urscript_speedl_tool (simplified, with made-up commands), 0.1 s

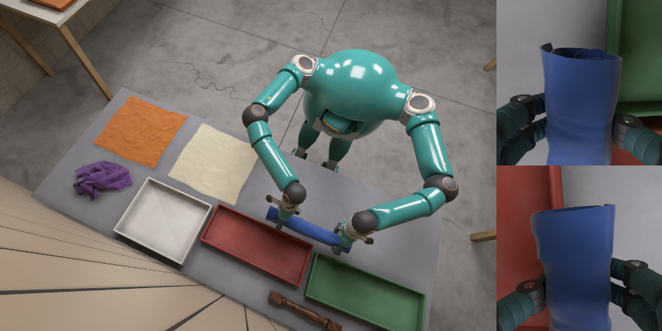R 155 1005 235, -4 99 -9, 40 10 91, 34, tips 0 -26 145, 12 25 147, -12 25 147. L 358 1008 146, -5 99 -10, -40 -11 -91, 34, tips 0 25 145, 12 -26 147, -12 -25 146. Base. Camera 1116, 2 91 42, 100 -2 0

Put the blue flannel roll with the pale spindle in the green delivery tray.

right: speedl(in_tool([0.000, 0.000, 0.000, 0.00, 0.00, 0.00]), a=5)
right: rq_move(215)
right: set_thumb([0.000, 0.000, 0.000])
right: set_index([0.000, 0.000, 0.000])
right: set_middle([0.000, 0.000, 0.000])
left: speedl(in_tool([0.000, 0.000, 0.000, 0.00, 0.00, 0.00]), a=5)
left: rq_move(216)
left: set_thumb([0.000, 0.000, 0.000])
left: set_index([0.000, 0.000, 0.000])
left: set_middle([0.000, 0.000, 0.000])
set_base([0.017, 0.026, 0.00])
